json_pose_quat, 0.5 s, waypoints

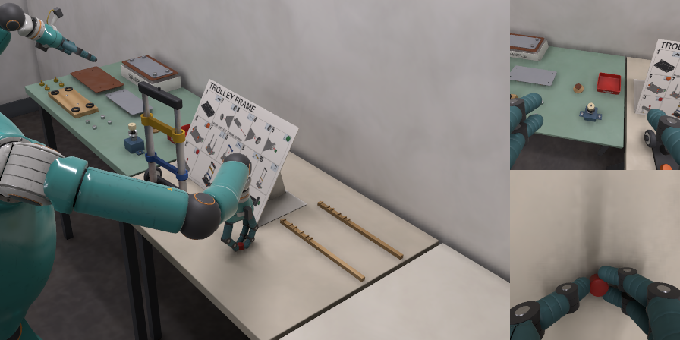R 499 -333 776, 0 -1 -100, 99 -11 0, 8, tips 0 -12 144, 12 11 146, -12 14 146. L 539 298 1143, 77 -9 -63, -11 -99 0, 105, tips 0 62 146, 12 -60 146, -12 -60 146. Base. Camera -522 -1228 1823, 66 54 -52, 63 -77 -1
{"right": {"position": [0.499, -0.333, 0.776], "rotation": [0.003, 0.746, 0.666, -0.001], "gripper": 0.008, "thumb": [0.000, -0.012, 0.144], "index": [0.012, 0.011, 0.146], "middle": [-0.012, 0.014, 0.146]}, "left": {"position": [0.539, 0.298, 1.143], "rotation": [0.025, 0.902, -0.048, 0.429], "gripper": 0.105, "thumb": [0.000, 0.062, 0.146], "index": [0.012, -0.060, 0.146], "middle": [-0.012, -0.060, 0.146]}, "base": [0.000, 0.000, 0.000]}

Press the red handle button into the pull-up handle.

{"right": {"position": [0.497, -0.322, 0.832], "rotation": [-0.001, 0.747, 0.664, 0.008], "gripper": 0.000, "thumb": [0.000, -0.006, 0.142], "index": [0.012, 0.006, 0.144], "middle": [-0.012, 0.009, 0.144]}, "left": {"thumb": [0.000, 0.062, 0.145], "index": [0.012, -0.060, 0.147], "middle": [-0.012, -0.060, 0.147]}}
